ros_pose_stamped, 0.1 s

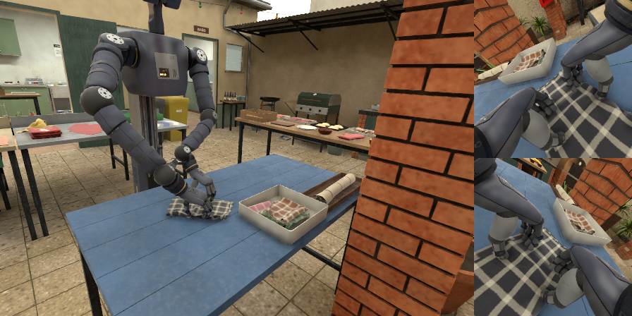R 502 -178 17, -9 13 -99, 64 76 5, 42, tips 15 15 124, 21 71 126, 4 73 125, -13 73 122, -28 76 110. L 445 -101 17, 10 -14 -99, -94 -33 -4, 43, tips 14 -14 125, 21 -72 125, 4 -72 125, -13 -72 122, -27 -73 109. Base. Camera 1106 -750 529, -56 76 -32, 79 61 4
right_pose: {position: {x: 0.5018, y: -0.1779, z: 0.0166}, orientation: {x: -0.341, y: -0.937, z: -0.048, w: 0.065}}
right_gripper: {position: 0.0423}
right_thumb: {thumb_x: 0.0154, thumb_y: 0.0145, thumb_z: 0.1244}
right_index: {index_x: 0.0210, index_y: 0.0708, index_z: 0.1257}
right_middle: {middle_x: 0.0042, middle_y: 0.0729, middle_z: 0.1254}
right_ring: {ring_x: -0.0126, ring_y: 0.0727, ring_z: 0.1218}
right_little: {little_x: -0.0277, little_y: 0.0762, little_z: 0.1095}
left_pose: {position: {x: 0.4448, y: -0.1014, z: 0.0172}, orientation: {x: 0.813, y: -0.576, z: 0.081, w: 0.031}}
left_gripper: {position: 0.0431}
left_thumb: {thumb_x: 0.0144, thumb_y: -0.0140, thumb_z: 0.1246}
left_index: {index_x: 0.0212, index_y: -0.0721, index_z: 0.1252}
left_middle: {middle_x: 0.0038, middle_y: -0.0720, middle_z: 0.1251}
left_ring: {ring_x: -0.0127, ring_y: -0.0722, ring_z: 0.1218}
left_little: {little_x: -0.0273, little_y: -0.0733, little_z: 0.1091}
base: {forward: 0.0000, left: 0.0000, turn_left: 0.000}

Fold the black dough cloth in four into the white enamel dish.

right_pose: {position: {x: 0.5018, y: -0.1780, z: 0.0125}, orientation: {x: -0.341, y: -0.937, z: -0.050, w: 0.065}}
right_gripper: {position: 0.0324}
right_thumb: {thumb_x: 0.0154, thumb_y: 0.0196, thumb_z: 0.1244}
right_index: {index_x: 0.0210, index_y: 0.0647, index_z: 0.1257}
right_middle: {middle_x: 0.0042, middle_y: 0.0679, middle_z: 0.1255}
right_ring: {ring_x: -0.0126, ring_y: 0.0677, ring_z: 0.1218}
right_little: {little_x: -0.0277, little_y: 0.0722, little_z: 0.1095}
left_pose: {position: {x: 0.4468, y: -0.1000, z: 0.0141}, orientation: {x: 0.813, y: -0.576, z: 0.081, w: 0.026}}
left_gripper: {position: 0.0328}
left_thumb: {thumb_x: 0.0154, thumb_y: -0.0200, thumb_z: 0.1246}
left_index: {index_x: 0.0212, index_y: -0.0670, index_z: 0.1252}
left_middle: {middle_x: 0.0038, middle_y: -0.0670, middle_z: 0.1251}
left_ring: {ring_x: -0.0127, ring_y: -0.0661, ring_z: 0.1218}
left_little: {little_x: -0.0273, little_y: -0.0682, little_z: 0.1091}
base: {forward: -0.0001, left: 0.0000, turn_left: 0.000}
